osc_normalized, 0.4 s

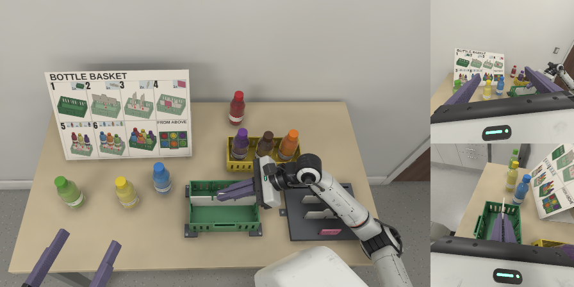R 471 41 921, 10 78 -61, 99 -13 0, 3. L 335 354 1105, 89 -44 -7, -40 -86 32, 128. Base. Camera 112 141 1812, 51 -10 -85, -15 -99 3

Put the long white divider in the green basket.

[0.000, 0.002, -0.222, 0.000, 0.000, 0.000, 0.99, 0.000, 0.000, 0.000, 0.000, 0.000, 0.000, -1.00, 0.000, 0.000, 0.000]
